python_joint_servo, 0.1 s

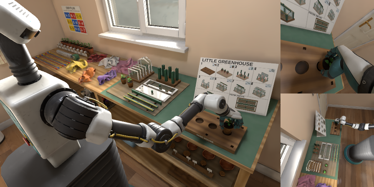R joints 40 17 57 -4 -62 25, 620 -449 837, -1 -5 -100, 85 -53 1, 43, tips 15 15 124, 21 73 125, 4 74 125, -12 67 122, -28 69 109. Torso joints 354. Base. Camera -115 -582 1555, 58 58 -58, 63 -76 -13
arm.servo_j([0.692, 0.301, 0.992, -0.077, -1.079, 0.437])
arm.gripper.move(0.043)
arm.move_thumb(0.015, 0.015, 0.124)
arm.move_index(0.021, 0.073, 0.125)
arm.move_middle(0.004, 0.074, 0.125)
arm.move_ring(-0.012, 0.067, 0.122)
arm.move_little(-0.028, 0.069, 0.109)
torso.move(0.354)
base.move(0.000, 0.000, 0.000)

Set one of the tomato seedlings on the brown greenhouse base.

arm.servo_j([0.694, 0.298, 0.969, -0.081, -1.058, 0.441])
arm.gripper.move(0.028)
arm.move_thumb(0.016, 0.024, 0.124)
arm.move_index(0.021, 0.068, 0.124)
arm.move_middle(0.004, 0.069, 0.124)
arm.move_little(-0.028, 0.070, 0.109)
base.move(0.000, 0.000, -0.001)
